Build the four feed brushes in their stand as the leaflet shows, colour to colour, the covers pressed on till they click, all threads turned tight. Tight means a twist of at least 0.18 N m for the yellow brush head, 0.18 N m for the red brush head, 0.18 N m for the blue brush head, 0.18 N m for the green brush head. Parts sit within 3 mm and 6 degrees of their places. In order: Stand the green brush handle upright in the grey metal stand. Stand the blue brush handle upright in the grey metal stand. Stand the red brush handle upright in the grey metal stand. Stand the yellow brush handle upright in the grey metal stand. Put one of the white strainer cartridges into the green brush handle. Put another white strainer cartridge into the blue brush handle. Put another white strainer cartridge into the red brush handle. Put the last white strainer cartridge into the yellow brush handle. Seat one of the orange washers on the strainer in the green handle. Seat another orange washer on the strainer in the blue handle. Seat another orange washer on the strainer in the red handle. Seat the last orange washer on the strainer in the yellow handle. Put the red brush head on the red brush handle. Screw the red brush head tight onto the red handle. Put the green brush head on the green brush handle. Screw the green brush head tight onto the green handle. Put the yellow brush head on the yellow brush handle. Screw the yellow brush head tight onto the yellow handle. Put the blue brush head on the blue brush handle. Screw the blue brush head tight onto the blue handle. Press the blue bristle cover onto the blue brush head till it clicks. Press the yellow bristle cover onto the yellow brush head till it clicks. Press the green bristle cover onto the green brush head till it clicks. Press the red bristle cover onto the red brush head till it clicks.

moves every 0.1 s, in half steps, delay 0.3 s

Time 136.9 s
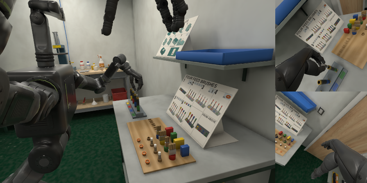C517 R500494316501600500598499520096t515488623i521606624m504606625r487607622l472604602e448510279 L494569490500600500403500523004t516463625i524444625m506444625r490459561l479460555e421569530

L500518500
L500520500
L499526501
L499528501
L499526501
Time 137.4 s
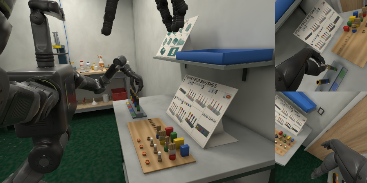C517 R500494316501600500598499520096t515488623i521606624m504606625r487607622l472604602e449510279 L495573490499600502403499523004t516463625i524444625m506444625r490459561l479460555e420570530

L500520500
L500516500
hold
hold
hold
